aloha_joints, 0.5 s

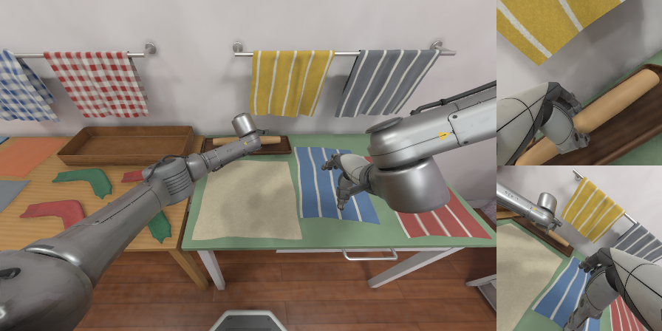R joints -49 146 47 141 -138 54 -64, 462 -238 1012, 17 0 -99, 99 0 17, 104, tips 9 -10 133, 25 112 135, 7 113 135, -11 113 131. L joints 64 9 -61 46 18 -54 66, 867 3 853, 18 1 -98, -98 -4 -18, 36, tips 14 -24 134, 24 -76 135, 6 -76 135, -11 -76 131. Torso joints 727. Base. Head 0 46. Camera 138 -2 1427, 69 0 -72, 0 -100 0
[1.121, 0.153, -1.057, 0.805, 0.315, -0.937, 1.149, 0.35, 0.014, -0.024, 0.134, 0.024, -0.076, 0.135, 0.006, -0.076, 0.135, -0.011, -0.076, 0.131, -0.864, 2.548, 0.818, 2.460, -2.400, 0.949, -1.115, 1.00, 0.009, -0.010, 0.133, 0.025, 0.112, 0.135, 0.007, 0.113, 0.135, -0.011, 0.113, 0.131, 0.727, 0.000, 0.000, 0.000, 0.000, 0.799]

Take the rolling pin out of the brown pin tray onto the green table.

[1.004, 0.291, -1.001, 1.303, 0.257, -1.255, 1.184, 0.20, 0.016, -0.053, 0.125, 0.023, -0.060, 0.131, 0.006, -0.068, 0.132, -0.011, -0.073, 0.130, -0.866, 2.548, 0.818, 2.461, -2.403, 0.951, -1.113, 1.00, 0.009, -0.010, 0.133, 0.025, 0.112, 0.135, 0.007, 0.113, 0.135, -0.011, 0.113, 0.131, 0.728, 0.000, 0.000, 0.000, 0.000, 0.799]
